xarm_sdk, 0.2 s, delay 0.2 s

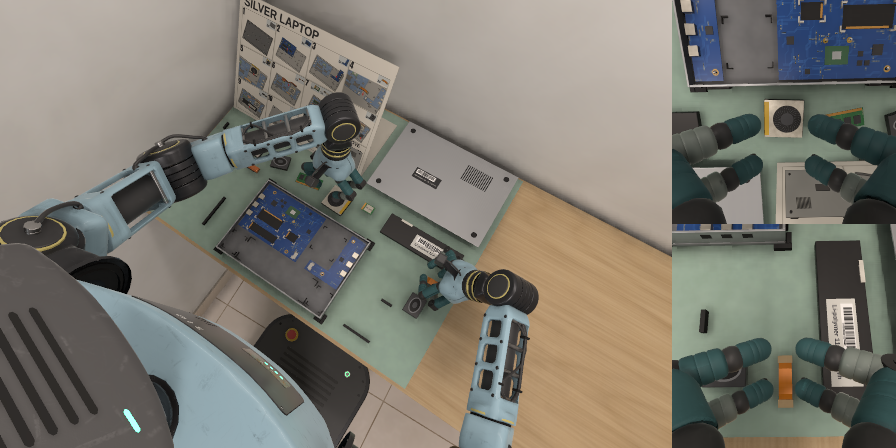R 433 -161 48, 0 58 -82, 100 -1 0, 16, tips 19 -16 109, 19 16 109, -19 16 109, -19 -16 109. L 474 123 108, -21 1 -98, 3 100 0, 31, tips 19 24 109, 19 -24 109, -19 -24 109, -19 24 109. Base. Camera 191 -127 916, 25 22 -94, 55 -83 -5
right.set_servo_cartesian([433.1, -160.8, 47.7, -179.7, -35.1, 89.4])
right.set_gripper_position(121)
right.move_thumb(18.6, -16.2, 109.3)
right.move_index(18.6, 15.9, 109.2)
right.move_middle(-18.6, 16.4, 109.2)
right.move_ring(-18.6, -16.3, 108.6)
left.set_servo_cartesian([473.6, 122.6, 108.1, -180.0, -12.0, 178.1])
left.set_gripper_position(239)
left.move_thumb(18.6, 24.0, 109.2)
left.move_index(18.6, -23.6, 108.8)
left.move_middle(-18.6, -24.5, 108.9)
left.move_ring(-18.6, 24.5, 108.7)
base.move(0.0, 0.0, 0.0)

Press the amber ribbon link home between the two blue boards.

right.set_servo_cartesian([434.1, -160.4, 21.0, -180.3, -35.1, 90.2])
right.set_gripper_position(123)
right.move_thumb(18.6, -16.1, 108.6)
right.move_index(18.6, 16.1, 108.7)
right.move_middle(-18.6, 16.1, 108.6)
right.move_ring(-18.6, -15.6, 108.6)
left.set_servo_cartesian([473.6, 122.6, 108.0, -180.0, -12.0, 178.1])
left.move_thumb(18.6, 23.9, 109.4)
left.move_index(18.6, -23.1, 109.3)
left.move_middle(-18.6, -24.9, 108.9)
left.move_ring(-18.6, 25.0, 108.7)
base.move(-0.1, 0.2, 0.0)
